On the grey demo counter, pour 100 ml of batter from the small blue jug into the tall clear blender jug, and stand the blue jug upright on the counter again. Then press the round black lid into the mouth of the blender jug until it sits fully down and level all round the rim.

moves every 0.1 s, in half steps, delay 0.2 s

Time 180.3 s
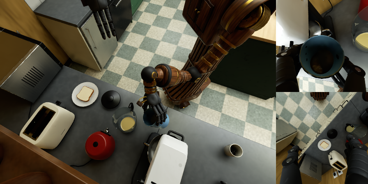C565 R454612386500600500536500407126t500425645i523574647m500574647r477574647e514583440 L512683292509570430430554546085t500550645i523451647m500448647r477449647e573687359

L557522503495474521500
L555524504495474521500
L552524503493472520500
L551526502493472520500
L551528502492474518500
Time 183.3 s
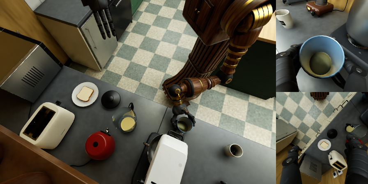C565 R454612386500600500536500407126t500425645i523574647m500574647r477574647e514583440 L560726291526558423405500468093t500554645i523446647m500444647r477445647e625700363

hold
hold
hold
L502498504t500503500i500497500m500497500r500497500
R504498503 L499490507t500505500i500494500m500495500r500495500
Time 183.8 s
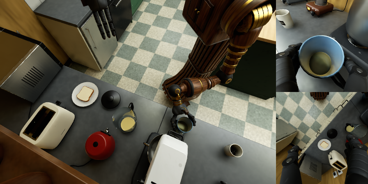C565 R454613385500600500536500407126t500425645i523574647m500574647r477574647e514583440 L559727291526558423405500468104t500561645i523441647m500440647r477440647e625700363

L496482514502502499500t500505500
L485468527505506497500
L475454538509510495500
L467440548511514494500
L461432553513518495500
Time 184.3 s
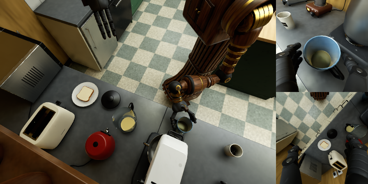C565 R454612385500600500536500407126t500425645i523574647m500574647r477574647e514583440 L558721295525559424404502471113t500566645i523435647m500435647r477435647e624701365

L447432549516522496500
L433438541514526497500t500493501i500503500m500504500r500503500
L421448530511530499500t500486501i500511500m500512500r500511500
L413456520509532500500t500487500i500511500
L408462516507530501500i500511500m500511500r500511500
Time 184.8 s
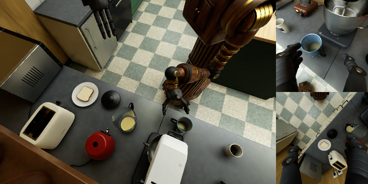C565 R455612386500600500536500407126t500425645i523574647m500574647r477574647e514583440 L542704308511568428401509493109t500564645i523437647m500437647r477437647e610702374

L406466515505530502500i500511500m500511500r500511500
L405468513504532503500t500497500i500511500m500512500r500511500
L405468513501532502500t500495500i500511500m500510500r500511500
L405470513499530503500t500493500i500504500m500505500r500504500
L406472515497530504500t500491500i500505500m500503500r500504500
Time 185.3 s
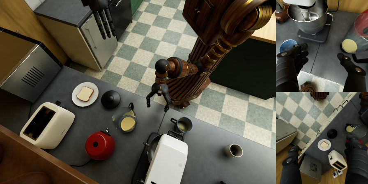C565 R454612386500600500536500407126t500425645i523574647m500574647r477574647e514583440 L515694312490572432403508523080t500553645i523454647m500456647r477454647e590699379

L405474518497530504500t500494500i500500499m500501500r500500499
L407476521497530504500t500496500i500505500m500505500r500505500
R503498501 L406480524496532502500t500499500i500502500m500501500r500502500
L406486524494532501500t500497500m500502500
L405494527494534501500t500486498i500507499m500506499r500507499
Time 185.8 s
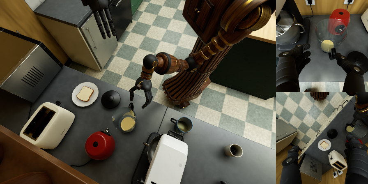C565 R454612386500600500536500407126t500425645i523574647m500574647r477574647e514583440 L488687318469570436414507550066t500545645i523460647m500461647r477460647e574692382

L407506530493536499500t500497500i500499500m500499500r500499500
L415520533492534498500r500499500
R503498501 L422534533492534498500
L431550533489534497500t500502500
R501498502 L439566534489534497500r500499500
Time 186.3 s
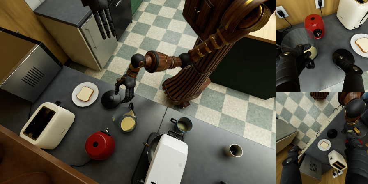C565 R454613386500600500536500407126t500425645i523574647m500574647r477574647e514583440 L462689326451567444434513574061t500540645i523461647m500462647r477462647e564686385

L445576532489534497500
L449584532490534499500
L453586535491532500500
L458584536490530503500
L465570535491528505500
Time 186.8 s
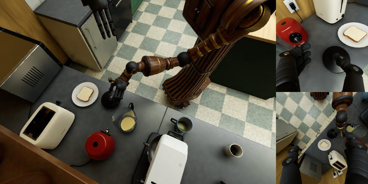C565 R454612386500600500536500407126t500425645i523574647m500574647r477574647e514583440 L445708336437564455461524589063t500541645i523460647m500461647r477461647e563684386

L472556531495522503500
L483536523496516502500
L490522515499510503500
L497512506499504503500
hold
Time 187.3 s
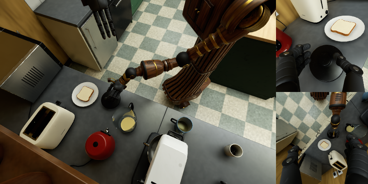C565 R454612386500600500536500407126t500425645i523574647m500574647r477574647e514583440 L436723344427559465479529593063t500541645i523460647m500461647r477461647e561683385

hold
hold
hold
hold
hold
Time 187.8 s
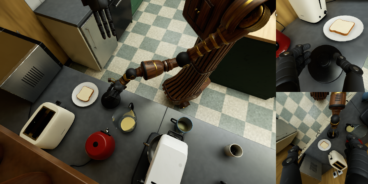C565 R454612386500600500536500407126t500425645i523574647m500574647r477574647e514583440 L435724345427559466480529593063t500541645i523460647m500461647r477461647e561683385

L502498499
R504498500
R501498502
R496500502
L500502500
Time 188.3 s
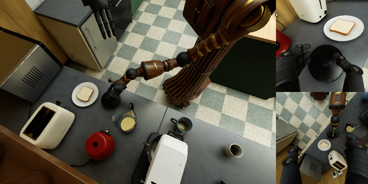C565 R455612385500600500536500407126t500425645i523574647m500574647r477574647e514583440 L436724344427559466479529593063t500541645i523460647m500461647r477461647e561683385

L500506500
L499512498
L498522496
R504498498 L496532493
L495540496
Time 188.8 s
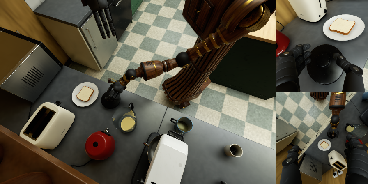C565 R454612386500600500536500407126t500425645i523574647m500574647r477574647e514583440 L435726344427559466479529594063t500541645i523460647m500461647r477461647e561683384

L495538498
L498528501t500496500i500502500m500502500r500502500
L503518501t500498500i500503500
Lt500495500m500503500r500503500
L504516498t500492499i500505499m500505499r500505499
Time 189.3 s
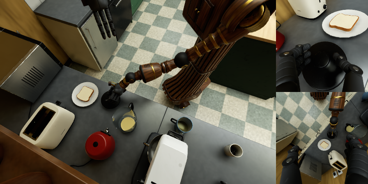C565 R454612386500600500536500407126t500425645i523574647m500574647r477574647e514583440 L433734344426558466479528594060t500539645i523461647m500461647r477461647e558680382

Lt500487498i500508499m500508499r500508499
R496502497 Lt500488498i500508499m500508499r500508499
Lt500489498i500507499m500508499r500509499
L504508500t500492499i500507499m500507499r500510499
Lt500492499i500506500m500506500r500511499
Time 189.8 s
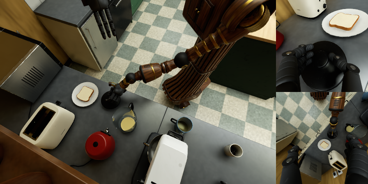C565 R454612386500600500536500407126t500425645i523574647m500574647r477574647e514583440 L433735343426558466479528594039t500526643i523470646m500470646r477466646e558680381

Lr500512499
Lt500492499i500504500m500504500r500514499
Lr500515498
L502502499t500491498i500503500m500503500
L502492499r500516498
